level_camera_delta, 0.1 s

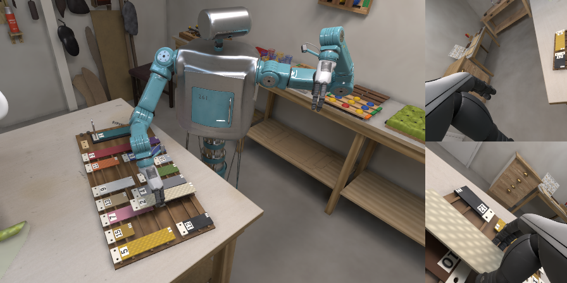R -170 865 797, 0 100 -1, 48 0 -88, 52, tips 15 11 124, 21 78 125, 4 78 126. L 397 487 951, 0 100 0, 22 0 98, 96, tips 15 12 123, 21 -106 124, 4 -106 125. Base. Camera 937, 3 59 81, 100 -5 0

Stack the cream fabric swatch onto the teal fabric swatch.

R471490546501500500485t502528495i500483497m500489498 L500500500
